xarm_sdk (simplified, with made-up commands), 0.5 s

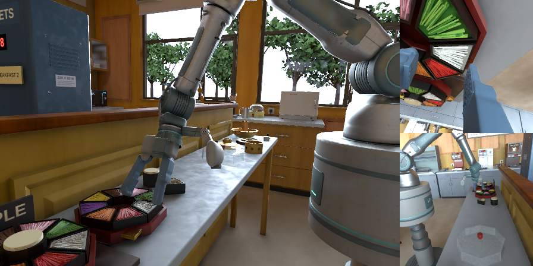R 531 271 70, -2 51 -86, -100 -4 0, 68. Base. Camera 264 743 309, 32 -93 -15, -94 -33 3
arm.set_servo_cartesian([531.0, 270.6, 69.6, -179.8, 30.8, -87.5])
arm.set_gripper_position(638)
base.move(0.0, 0.0, 0.0)

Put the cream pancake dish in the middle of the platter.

arm.set_servo_cartesian([558.3, 221.2, 87.2, -180.6, 32.4, -103.7])
base.move(0.0, 0.2, 0.0)
